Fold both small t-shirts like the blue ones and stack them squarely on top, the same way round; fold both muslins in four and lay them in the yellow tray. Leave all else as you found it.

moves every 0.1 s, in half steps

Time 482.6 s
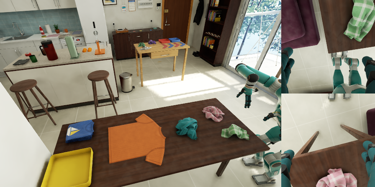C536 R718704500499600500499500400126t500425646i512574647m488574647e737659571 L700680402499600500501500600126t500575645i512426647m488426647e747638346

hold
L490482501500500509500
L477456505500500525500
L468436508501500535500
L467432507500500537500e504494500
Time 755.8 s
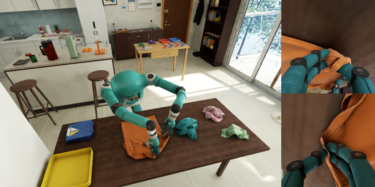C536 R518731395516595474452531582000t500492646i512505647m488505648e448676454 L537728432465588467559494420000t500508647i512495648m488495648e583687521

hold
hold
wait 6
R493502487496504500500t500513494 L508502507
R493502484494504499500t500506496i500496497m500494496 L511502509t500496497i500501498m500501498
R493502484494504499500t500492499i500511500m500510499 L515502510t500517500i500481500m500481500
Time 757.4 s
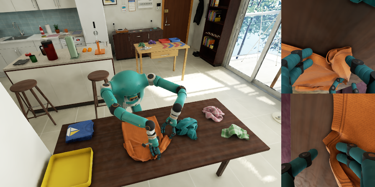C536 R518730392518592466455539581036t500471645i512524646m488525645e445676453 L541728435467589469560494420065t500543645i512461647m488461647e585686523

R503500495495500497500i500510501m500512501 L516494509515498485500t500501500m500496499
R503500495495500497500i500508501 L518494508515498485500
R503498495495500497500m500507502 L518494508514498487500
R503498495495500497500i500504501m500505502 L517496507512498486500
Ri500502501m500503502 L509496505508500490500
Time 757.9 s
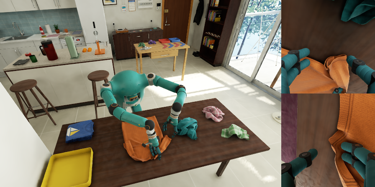C536 R519728390521590462457544579045t500471646i512533646m488534646e443675452 L546727437480596480561496420070t500544645i512457647m488457646e582682519

R501502498i500500501m500500502
R501504498i500498501m500499502
Ri500497500m500498501
Ri500496500m500498500
Rm500498500
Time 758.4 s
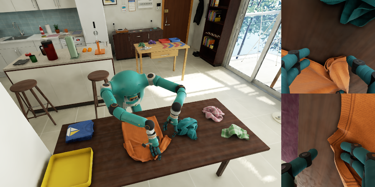C536 R519728390521590462457544579043t500471646i512531647m488531647e444675452 L546727437481596482560496420070t500544645i512457647m488457646e582681519

Ri500497500m500498500 Lt500499500i500501500m500501500
R498488504m500498500 L504486500504500497500t500490500i500509500m500509500
R495464509m500498500 L509464500508500493500t500488500i500512500m500512500
R493446512 L511448501509500491500t500496500i500503500m500503500
R492442514e481464497 L512444502509498489500t500496500i500503500m500504500
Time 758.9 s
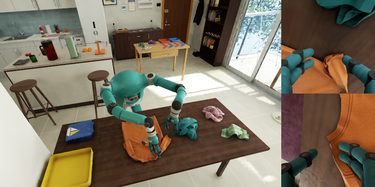C536 R518722391521590461457544579040t500471646i512528647m488528647e441672451 L548720438485598486560498420052t500535645i512466647m488466647e579677516

R491452525503508499500e483462498 L511456501508506490500t500496500i500504500m500504500
R488464539506522497500 L504472500504518493500t500496500i500504500m500503500
R487474548509532496500 L501480498502524496500t500493499i500507499m500506499
R484478550511536497500 L502486501502526496500t500498500i500502500m500501500
R485474551511534497500 L500484500499528497500t500495499i500504499m500505499
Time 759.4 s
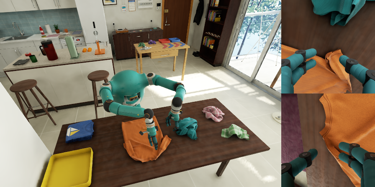C536 R515712402516592463475540588040t500471646i512528647m488528647e436664450 L549712438489599491547498412042t500529645i512471646m488470646e576672513

R485474551511534497500 L498482499499528497500t500502500i500499500m500500501
R485474551511534497500 L498482499500526496500
R485476551511536497500 L498484499500526496500t500503501
R484476550509536496500 L500484500500526496500
R485474551509534496500e491476504 L500482500502526496500
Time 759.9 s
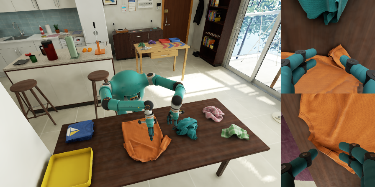C536 R510706416507594468506532595040t500471646i512528647m488528647e433659450 L549708438491599494523496403044t500531646i512470646m488470647e574669511

R485474551511534497500e494474506 L500484500502526496500
R484474550511534497500 L498484499499528497500
R485474549511534497500 L498482499499528497500
R485476551511534497500 L500482500502526496500
R485476551511534497500 L500484500500526496500
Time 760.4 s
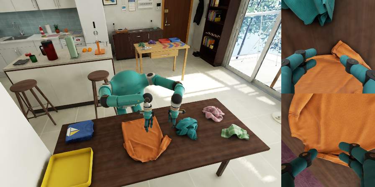C536 R505699430501597475537522590040t500471646i512528647m488528647e431654451 L549703438493600497498497400044t500531646i512470646m488470647e571667509

R484476550511534497500 L498484499499526497500
R485474551511536497500 L498484499499526497500e490480497
R485474551511536497500 L498482499500526496500e491470500
R484476550511534497500 L500482500500526496500e493478501
R485474549512534495500 L500482500502528496500e489482496
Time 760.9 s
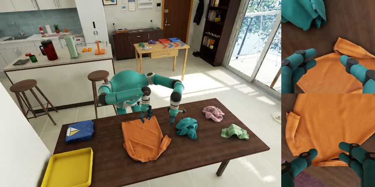C536 R501692444498599485564513575040t500471646i512528647m488528647e429649452 L549698438496600498474497404044t500531646i512470646m488470647e569661509

R484476550511534497500 L500486500502526496500e489492494
R484476550511534497500 L498484499499526497500e494488499
R485474551509534496500 L498482499499526497500e491474500
R484476550511534497500e485480506 L500482500502526496500
R484476550511534497500 L500482500502526496500
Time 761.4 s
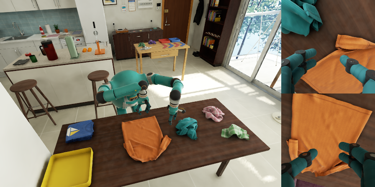C536 R496685458498600495585504552040t500471646i512528647m488528647e426645453 L549694438499600500450499413044t500531646i512470646m488470647e566657508

R485474549511534497500 L500482500499528497500
R489482537508526498500 L499490502499520497500
R495490518
hold
L501500498
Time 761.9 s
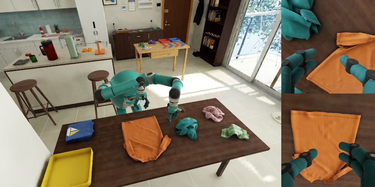C536 R494681465499600500593501536040t500471646i512528647m488528647e423643454 L549692438501600500439500421044t500531646i512470646m488470647e566655508

hold
hold
B502502494
B506506479
B511510461
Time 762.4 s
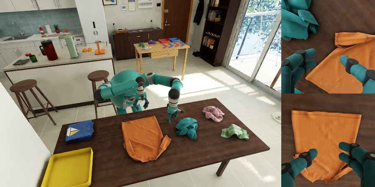C536 R492681464499600500594500534040t500471646i512528647m488528647e422643454 L547691435501600499437500422044t500531646i512470646m488470647e565655504

B515513450
B516514448
B513512457
B508507475
hold
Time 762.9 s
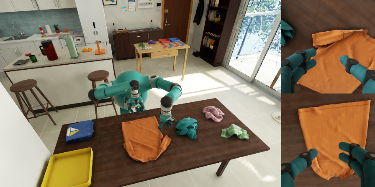C536 R483682455499600501598500519040t500471646i512528647m488528647e411643456 L532692418500600500425500433044t500531646i512470646m488470647e561655483

hold
hold
hold
hold
hold
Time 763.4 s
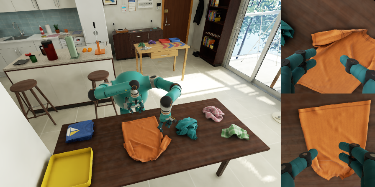C536 R483681455499600500598501519040t500471646i512528647m488528647e412643456 L532692418500600499426500433044t500531646i512470646m488470647e561655484

hold
R522524521t500501499i500499499m500498499 L508518507500496500500t500495500i500504501m500505500
R548550542t500504499i500496499m500496499 L515536510500490500500
R559562551t500503500i500497500m500497500 L520544513500488500500t500498500i500501500m500501500
R557560550t500503499i500497499m500497499 L518542512500488500500t500496499i500503499m500504499
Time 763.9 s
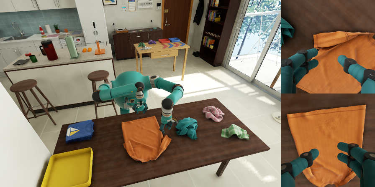C536 R493691463499600500598501519034t500474645i512525647m488525647e419645455 L535699420501600499430500428037t500527646i512473647m488473647e566658485

R554560550498498499500t500499500i500500501m500499500 L517542514502488501500t500499500m500501500
R554560550t500499500i500500501e555514503 L517542514502488501500i500502500
R556560551t500499501i500500501e558514507 L518542512500490500500
R557558550 L518542512500490500500
R556560551i500500499m500501500 L517542514500488500500
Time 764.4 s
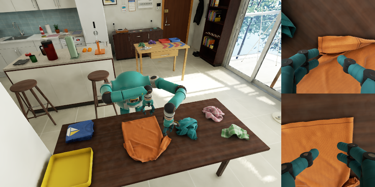C536 R507708477499600500598501520034t500473646i512525647m488525646e435650456 L540710424500600500438500421035t500526646i512475647m488474647e574664489

R554558550501498498500 L518540512500488500500
R554558550 L518542512500488500500
R553556545 L517538511500490500500
R532534529 L511524509500494500500
R510512510
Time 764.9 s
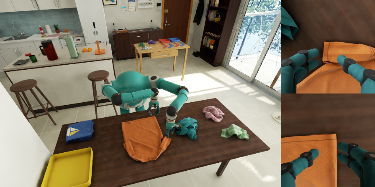C536 R519720488499600500598501520035t500474646i512525646m488525646e450658461 L544719426500600500445500416035t500526646i512475647m488474647e579668492

hold
R498500499
R500502500 L500504500
R500516500498500504500e507500504 L498518499498502504500
R498530499497500505500e511508504 L496534500495504504500
